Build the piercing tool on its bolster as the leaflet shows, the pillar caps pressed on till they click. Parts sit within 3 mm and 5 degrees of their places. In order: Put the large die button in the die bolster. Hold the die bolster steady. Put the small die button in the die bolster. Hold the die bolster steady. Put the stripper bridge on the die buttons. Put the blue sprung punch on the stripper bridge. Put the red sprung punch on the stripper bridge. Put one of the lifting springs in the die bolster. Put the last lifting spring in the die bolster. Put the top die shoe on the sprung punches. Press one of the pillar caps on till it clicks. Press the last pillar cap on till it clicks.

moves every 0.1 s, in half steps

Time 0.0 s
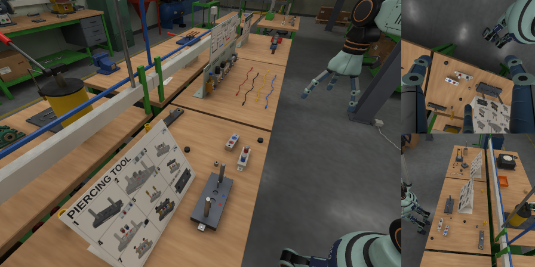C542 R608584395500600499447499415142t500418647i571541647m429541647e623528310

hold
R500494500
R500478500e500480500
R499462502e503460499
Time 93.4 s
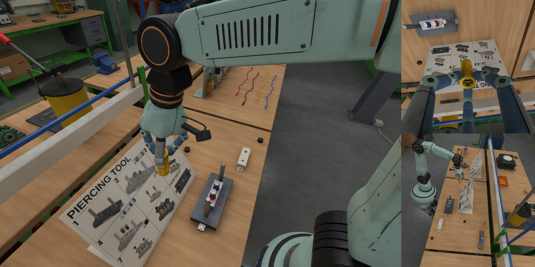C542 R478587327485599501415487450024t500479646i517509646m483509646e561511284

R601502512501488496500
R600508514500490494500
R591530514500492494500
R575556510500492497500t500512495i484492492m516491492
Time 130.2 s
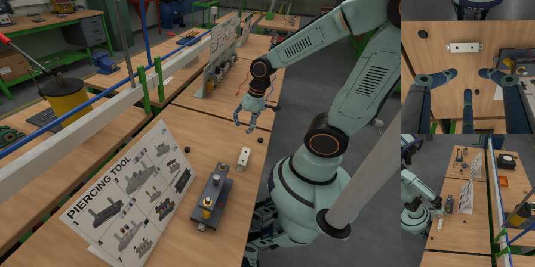C542 R550627408496600498419495442047t500468647i527516647m472516647e605510365

R586500564501498493500t500499500
R590500559t500499500i501501500m499501500
R576502547501500496500t500499500
R542502526501500496500
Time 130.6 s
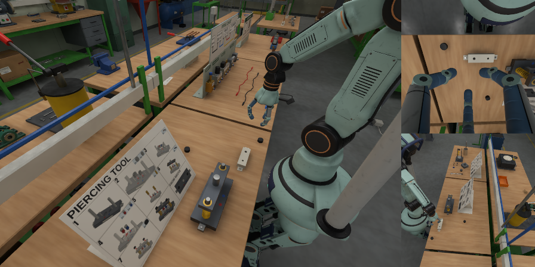C542 R567627419497600498419496441050t500467647i528516647m471517647e603511361

hold
hold
hold
hold
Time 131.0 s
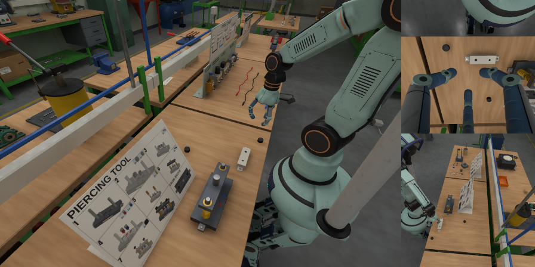C542 R567627419499600498419498441050t500467647i528517647m471517647e602511361

hold
R506514511t500499500i501500500m499500500
R512528525
R518544539
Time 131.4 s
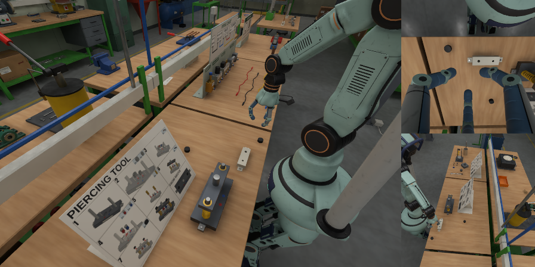C542 R569631423499600498419498441052t500466647i529517647m471517647e600510365

R524558550
R529566551
R531570549
R535576538500500497500
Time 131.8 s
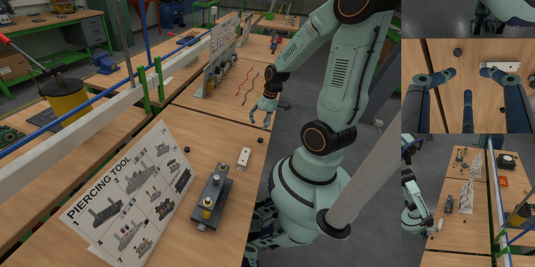C542 R575646433499600497419498441052t500466647i529517647m471517647e591512383

R538580530
R537580521500500497500
R536576512500500497500
R524560506
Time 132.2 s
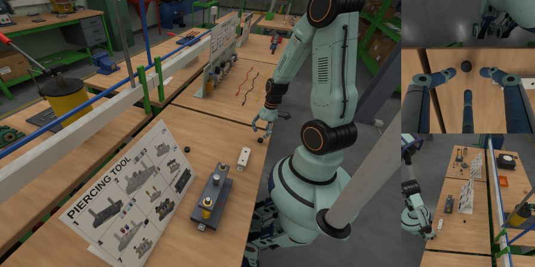C542 R583663437500600496419498441052t500466647i529517647m471517647e586519404

R511542502501500499500
R504524501
hold
R500502500
hold
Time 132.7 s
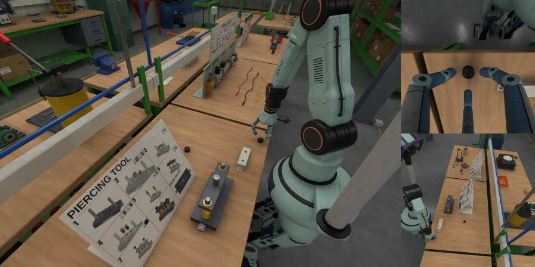C542 R584667438501600497419499441052t500466647i529517647m471517647e585523411

hold
hold
R500516500t500501500i499500500m501500500
R499532499
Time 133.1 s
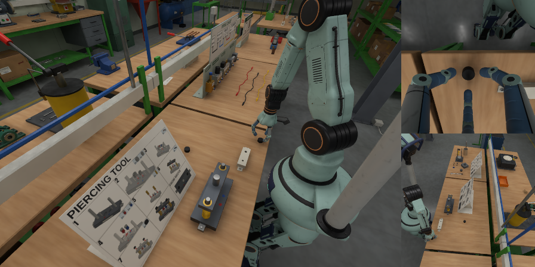C542 R584670438501600497419499441051t500466647i529517647m471517647e584523413

R499538499t500507498i490495497m510495497
R500534500t500503500i498499500m502499500
R500520500t500508498i489494496m510494496
R500506500t500499501i503501501m497501501
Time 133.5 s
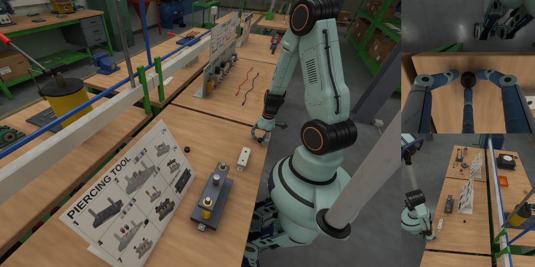C542 R583676438501600496419499441035t500473645i521512645m478513645e582528419

hold
Rm495503502
hold
hold
Rt500505500i496498500m504498500
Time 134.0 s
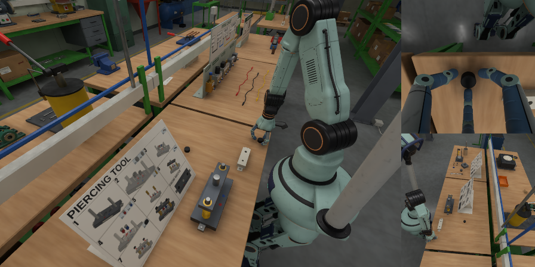C542 R583676438501600497419499441044t500470647i526515647m474515647e582528420

hold
Rt500505500i495498500m504498500
Rt500505500i495498500m504498500
Rt500505500i496497500m504498500
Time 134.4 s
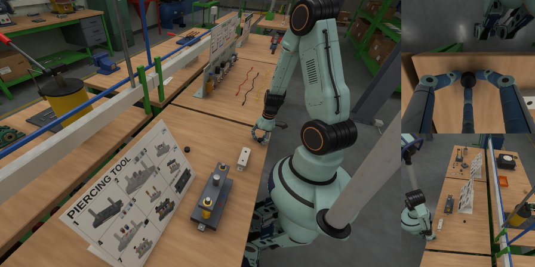C542 R583676438501600497419499441032t500477647i521512647m479512647e582528419

Rt500505500i496497500m504497500
Rt500505500i496497500m504497500
Rt500501499i498499499m501499499
Rt500509495i487493493m512493493
Rt500518490i477487485m523487486
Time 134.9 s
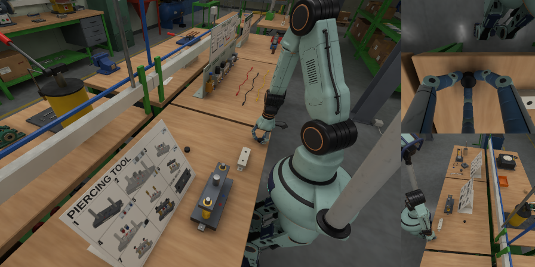C542 R583676438501600497419499441026t500480646i518510646m481511646e582528419

Rt500524487i471483480m529483481
Ri472484481
hold
hold
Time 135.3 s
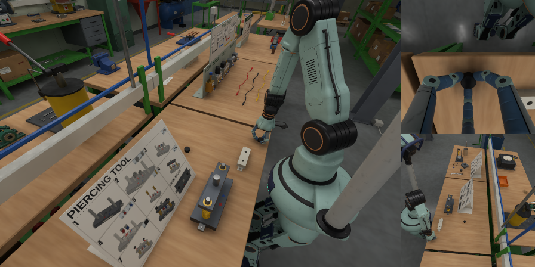C542 R583676438501600497419499441023t500481645i517510645m482510645e582528420

R499480499t500522488
R491460495
R464452480
R437454465
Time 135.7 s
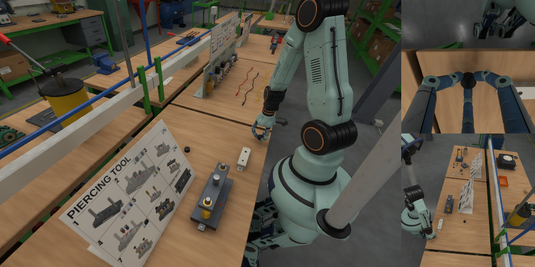C542 R580669436501600497419499441023t500481645i517510645m482510645e582523411

R419458457
R415460456
R416462455
R416460452
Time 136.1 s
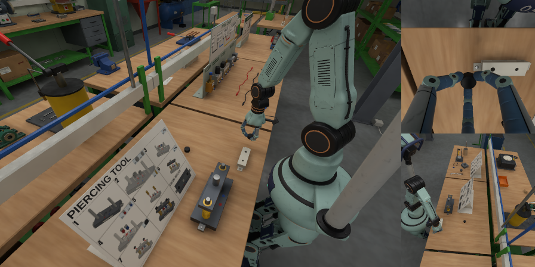C542 R562660426502600497419500441023t500481645i517510645m482510645e579518396

R419460449
R422460443497500503500
R427460437
R433460431
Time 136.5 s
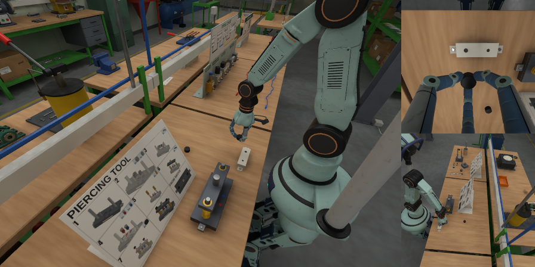C542 R546651414502600497419500441023t500481645i517510645m482510645e580515385

R441460425
R447460420
R452460417
R458462414
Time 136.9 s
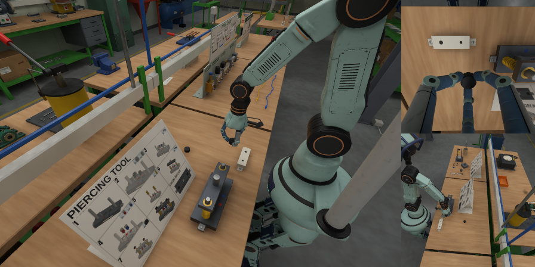C542 R534642397502600498419500441023t500481645i517510645m482510645e585513377

R463462411
R465462409
R465460409
R468466415
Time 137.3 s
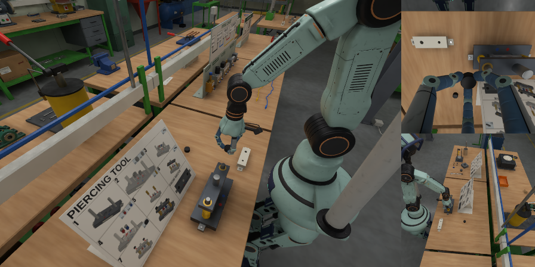C542 R527634378501600498419500441023t500481645i517510645m482510645e589512373

R477488437
R488510464
R494512483i473483482m528485482
R497506494
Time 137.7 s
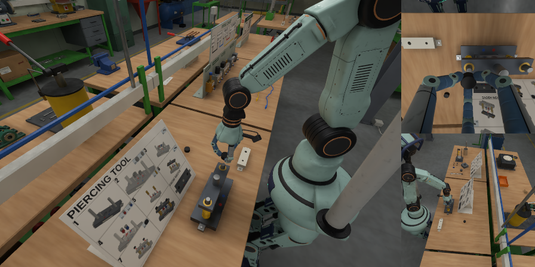C542 R523633369501600497419500441023t500481645i517510645m482510645e587512372

hold
hold
hold
R500514500497500500500
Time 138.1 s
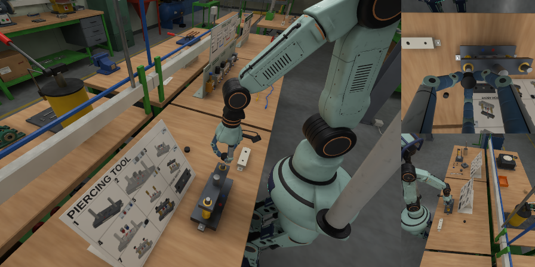C542 R523633369501600497419499441023t500481645i517509646m483511645e587512372

R499530499
R497536500497500497500
R497532500
R499524499
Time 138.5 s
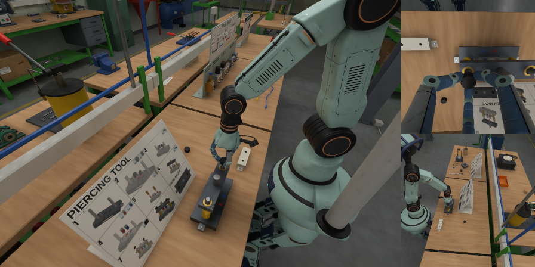C542 R523640368503600495419499441023t500481645i518509646m483511645e580513373

R500516500500500500500
R500512500i472485481m527483482
R500514500
R500514500
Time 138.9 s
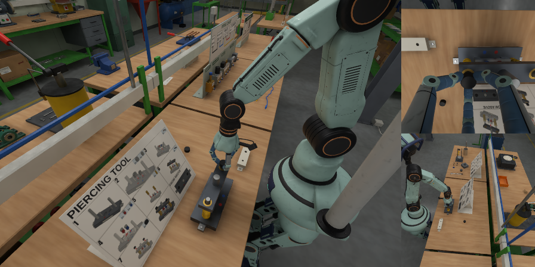C542 R523644368503600495419499441023t500481645i517510646m482510645e577514373

R500514500
R500514500
R500516500
R500514500
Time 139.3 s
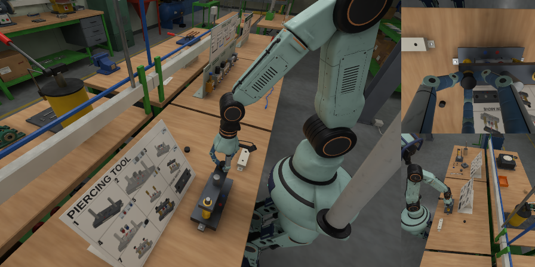C542 R523645368502600495419499441022t500482645i517509645m483510645e576515373

R500514500
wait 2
R500504500
R500498500
R500496500
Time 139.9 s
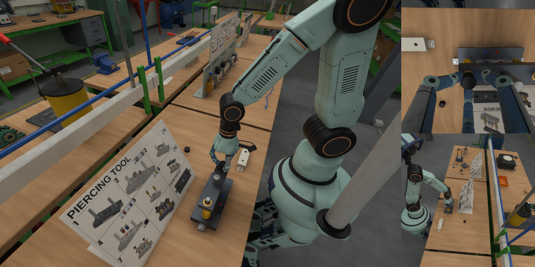C542 R523645368502600495419499441023t500481645i517509645m483510645e576515373

R500492500
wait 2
Rt500517491i478487487m522488487
Rt500506498i492495497m508496497
Rt500499500i501500500m499500500
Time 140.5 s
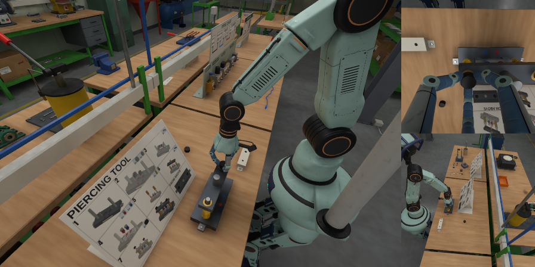C542 R523645368502600495419499441024t500481646i518510646m482510646e576515373

Rt500497500i502502500m497501500
Rt500496499i503502499m496502499
Rt500493500i505504500m494504500
Ri505503500m495503501
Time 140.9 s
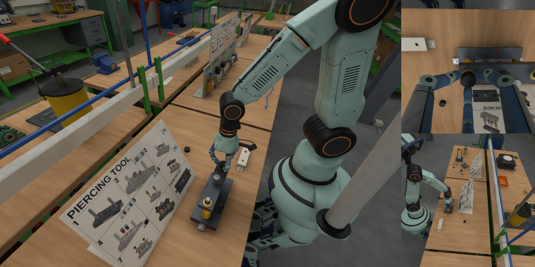C542 R523644368502600495419499441034t500475646i522512646m478512645e577514373

Rm497502501
R500496500
R500478503
R497458509t500498500i501501500m499501500
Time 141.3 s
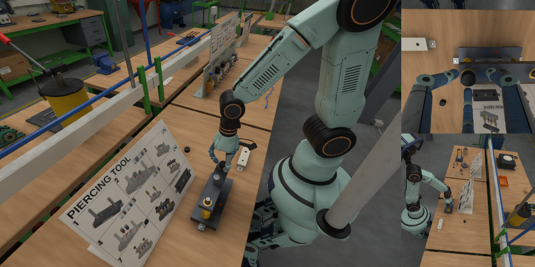C542 R523642369502600495419499441041t500471646i525514646m475514646e579514373

R483454533
R464460562503500500500t500498500i502501500m498501500
R452476584504500501500
R449492592504500501500t500498500i502501500m498501500
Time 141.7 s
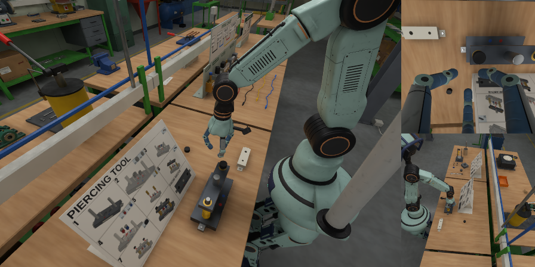C542 R516634380502600496419499441045t500469646i527515646m474515646e580514375

R449500595504500501500
R448502594504500501500t500498500i502501500m498501500
R446504592506500503500m498501500
R443510590t500498500
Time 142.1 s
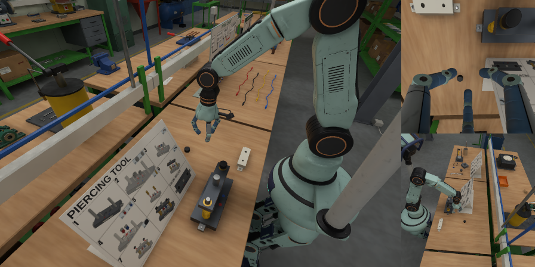C542 R504634401501600498419499441050t500467646i528516646m472516646e569518381

R437528578504500501500t500499500m499501500
R433550563
R435570543
R444584527
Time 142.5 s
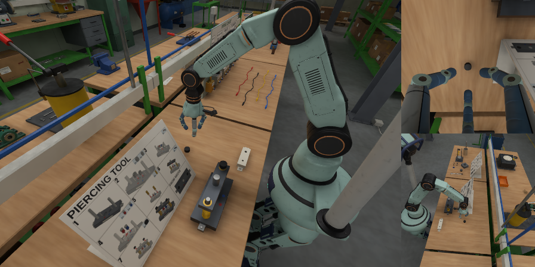C542 R491643415501600499419500441051t500466646i529517646m471517646e554528389

R461596515
R476600508
R490584502
R497560497
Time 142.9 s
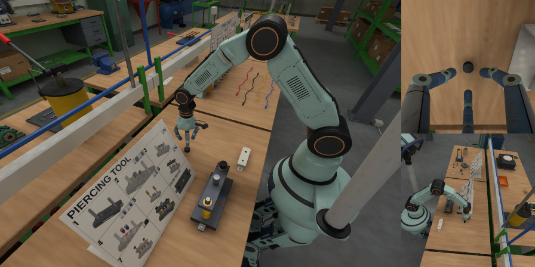C542 R485663417501600499419500441051t500466646i529517646m471517646e541539395

R500530497
R501512499
hold
hold
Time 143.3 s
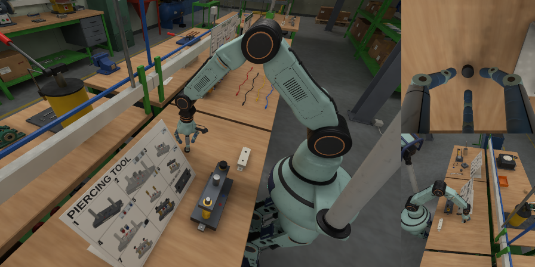C542 R485667417500600500419500441051t500466646i529517646m471517646e540541395

hold
R500518500t500502499i497498499m503498499
R501534501t500507498i492495497m509495497
R501540501t500504499i496498499m505497499
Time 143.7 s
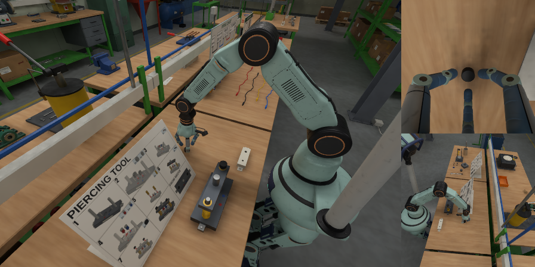C542 R485672417501600500419500441041t500470645i524514645m476514645e538543396

R501534501t500511497i486492495m514492495
R500522500t500501500i498499500m502499500
Rt500496502i505503503m495503503
Ri509506504m490506504
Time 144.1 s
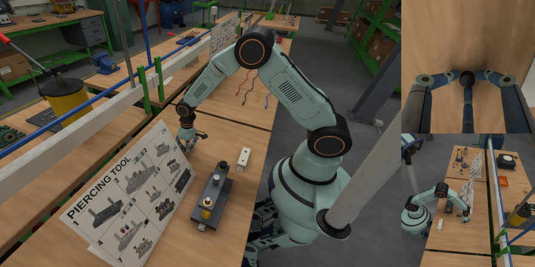C542 R485676417500600500419500441038t500471646i523513646m477513646e536546397

Ri506504502m494503502
hold
hold
R503502500
R504502501t500505500i496497500m505498500
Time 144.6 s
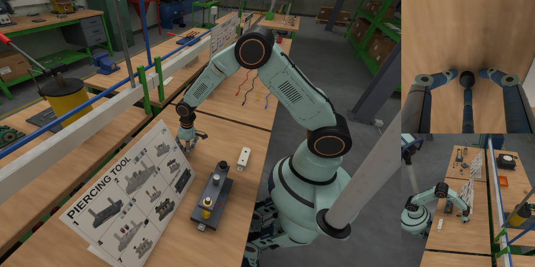C542 R485676417500600500419500441046t500469646i527516647m473515647e536546397

R503500503
Rt500505500i496497500m505497500
Rt500505500i496498500m505497500
Rt500505500i496498500m505497500
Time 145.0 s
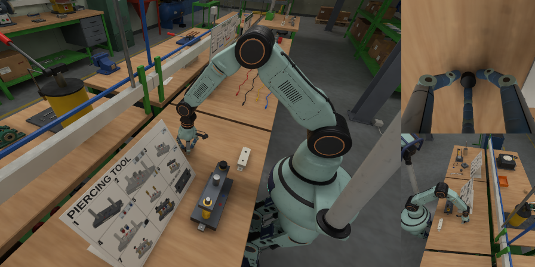C542 R486676418500600500419500441034t500476646i522513647m479512647e536546397

Rt500505500i496498500m505497500
Rt500505500i496498500m505497500
Rt500501500i499500500m502499500
Rt500509496i488493494m512493493
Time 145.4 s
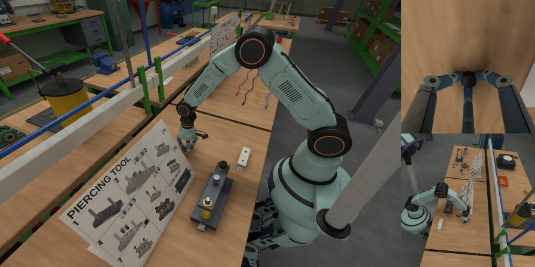C542 R486676418500600500419500441027t500479647i520511647m482511648e536546397

Rt500518491i477487486m523486485
Rt500524486i470483479m529483478
Rt500523487i471484481m528484480
hold
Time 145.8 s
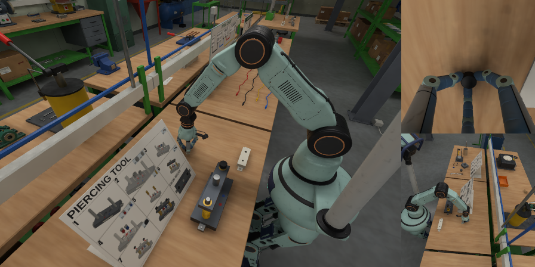C542 R486676418500600500419500441022t500482646i518511645m484509646e536546397

hold
R500478500
R501454499
R503428494
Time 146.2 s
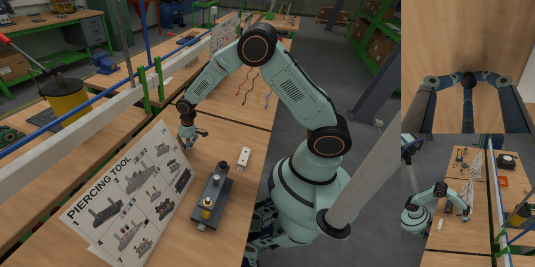C542 R486671418500600500419500441022t500482646i518511645m484509646e538543396

R504410487
R507408466
R514418444
R519438424
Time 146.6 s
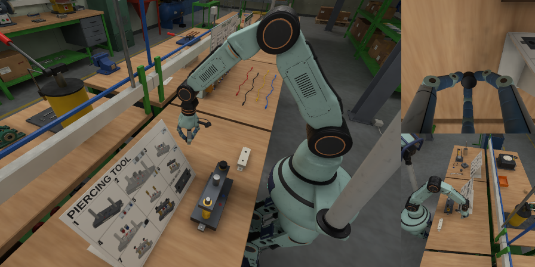C542 R487652411500600500419500441022t500482646i518511645m484509646e549531389

R520456412i473483482m528485481
R521468405
R524474402
R525476400
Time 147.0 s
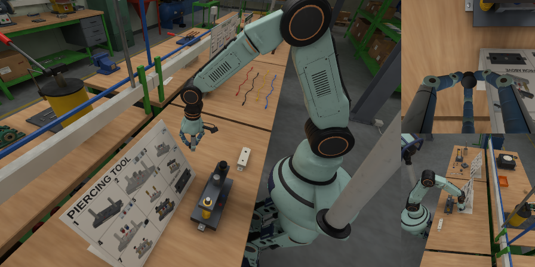C542 R492644391500600500419500441022t500482646i518510645m484509646e557524379

R524476399
R522476403
R522476400
R524478402
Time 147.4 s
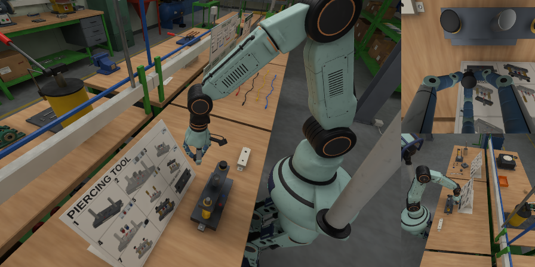C542 R498639369500600501419501441022t500482646i518510645m484510646e564519372

R524476402
R524476399
R522476400
R522478403497500500500
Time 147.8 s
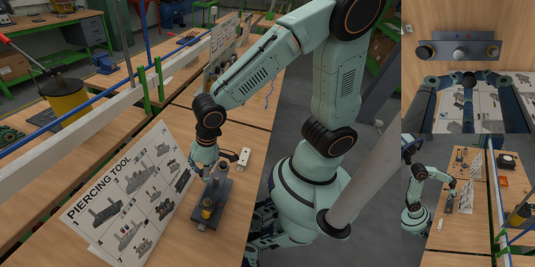C542 R503633347500600501419501441022t500482646i518510645m484510646e569517366

R521480407
R516496433
R509514459
R502516483t500520489i474486484m524486484
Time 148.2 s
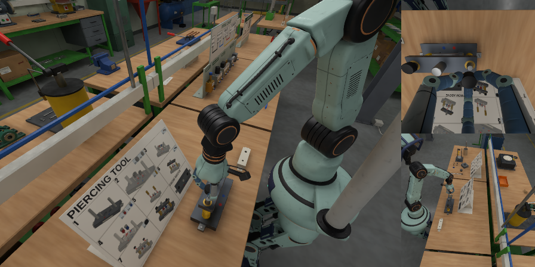C542 R507632332500600500419500441022t500482646i518510645m484510646e570517362

R500508497t500515492i480489489m519489489
hold
Ri480488489
hold
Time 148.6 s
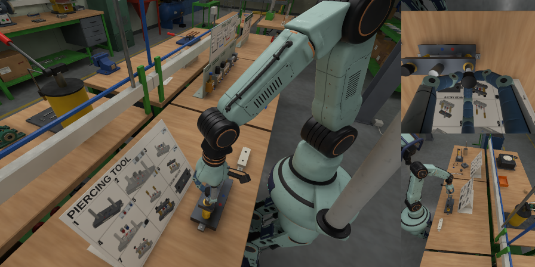C542 R507633332500600500419500441023t500481646i518510646m484509646e569517361

hold
R500516500499500499500
R499530501498500496500
R496534502
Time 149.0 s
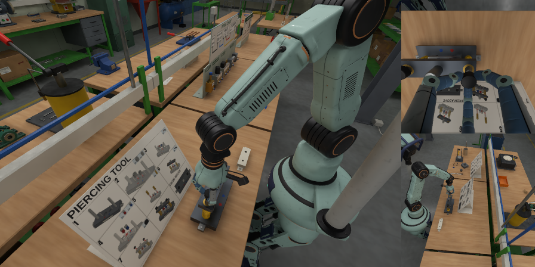C542 R507638332502600499419501441023t500481646i518510646m484509646e567518361

R497532500500500497500
R500524500
R500516500
R500514500
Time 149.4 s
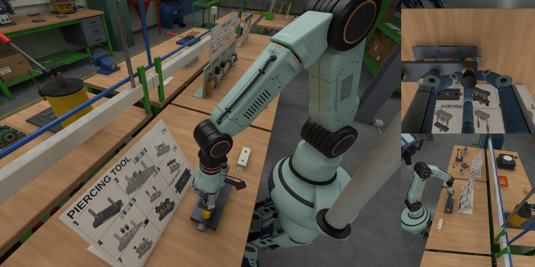C542 R507643332503600499419502441023t500481646i518510646m484509646e563520359

R500514500
R500514500
R500514500
R500514500
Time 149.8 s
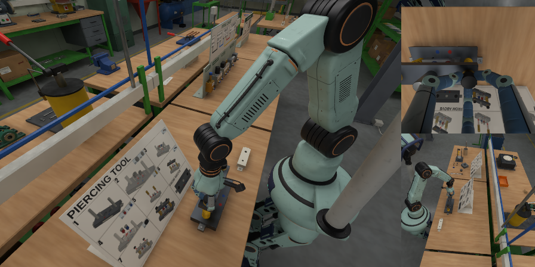C542 R507645332503600499419502441023t500481645i518510646m484509646e561521359

R500516500t500518491i477487487m522488487
R500516500t500520489i474485484m525487484
Rt500522488i472484482m527485483
Rm527484481
hold
R500512500
R500504500
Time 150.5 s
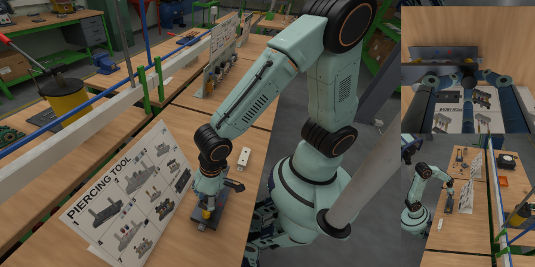C542 R507645332502600499419501441022t500481645i518510645m485509645e561521359

R500498500
R500494500
R500492500t500520490i474486484m524486484
Rt500516492i478488487m521488487
Rt500519491i475486485m523486485
Rt500521488i473485482m526485482
Rt500523488i471484481m527484481
Rt500517491i478488487m521488487
Rt500506498i492496497m508496497
